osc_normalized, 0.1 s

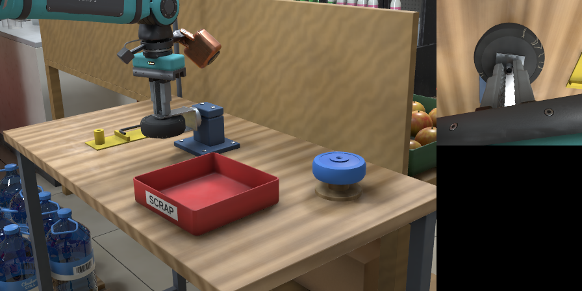R 493 307 118, 0 0 -100, -68 73 0, 12. Camera 330 -959 481, 21 92 -34, 97 -23 -4

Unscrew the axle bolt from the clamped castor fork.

[0.000, 0.000, 0.000, -0.001, 0.001, 0.013, 1.00]
